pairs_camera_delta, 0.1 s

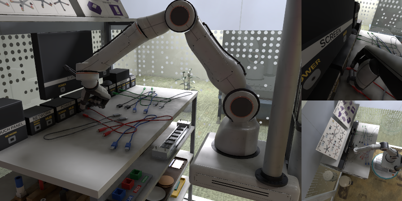R -310 44 1207, -41 79 46, 44 -27 86, 0, tips 24 52 154, 27 79 156, 9 64 89, -14 61 80, -31 59 72. Base. Camera 415, -1 -95 -30

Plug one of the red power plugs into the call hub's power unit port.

position x=-7 y=-1 z=+2 rotation rx=+0.6 ry=+1.5 rz=+1.9 grip=+1 thumb thumb_x=+4 thumb_y=+27 thumb_z=-15 index index_x=+5 index_y=-25 index_z=-17 middle middle_x=+0 middle_y=+0 middle_z=+0 ring ring_x=-1 ring_y=+0 ring_z=+0 little little_x=+1 little_y=+0 little_z=+1 | base forward=+0 left=+0 turn_left=+0.0
